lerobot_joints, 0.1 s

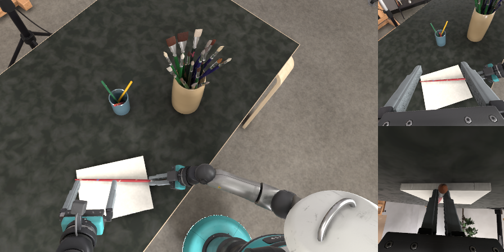R joints 28 -7 -66 69 -133 40 150, 320 294 33, 10 78 -62, -99 14 1, 10. L joints -34 43 81 131 -92 89 -10, 267 436 347, 77 -8 -63, -11 -99 -1, 80. Torso joints 254. Camera 134 286 1068, 35 -14 -93, -13 -99 10
{"right_j1.pos": 28.4, "right_j2.pos": -7.1, "right_j3.pos": -66.1, "right_j4.pos": 69.2, "right_j5.pos": -133.3, "right_j6.pos": 40.3, "right_j7.pos": 150.0, "right_grip.pos": 12, "left_j1.pos": -34.1, "left_j2.pos": 43.3, "left_j3.pos": 80.8, "left_j4.pos": 130.7, "left_j5.pos": -92.1, "left_j6.pos": 89.0, "left_j7.pos": -9.9, "left_grip.pos": 100, "t1.pos": 254.0}

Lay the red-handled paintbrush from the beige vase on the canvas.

{"right_j1.pos": 28.2, "right_j2.pos": -7.4, "right_j3.pos": -66.1, "right_j4.pos": 68.0, "right_j5.pos": -132.8, "right_j6.pos": 39.5, "right_j7.pos": 148.8, "right_grip.pos": 0, "left_j1.pos": -34.0, "left_j2.pos": 43.2, "left_j3.pos": 80.7, "left_j4.pos": 130.7, "left_j5.pos": -92.2, "left_j6.pos": 88.9, "left_j7.pos": -10.0, "left_grip.pos": 100, "t1.pos": 255.1}
